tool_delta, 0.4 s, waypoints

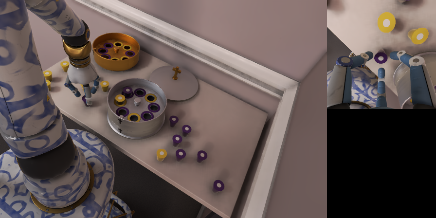R -188 611 539, 0 100 1, 100 0 -9, 44, tips 0 -30 147, 26 15 146, -26 15 146. Base. Camera 664, 11 77 63, 99 -14 0

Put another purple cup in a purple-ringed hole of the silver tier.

R500501513500500499486t500505500i492495500m508495500 B500500500
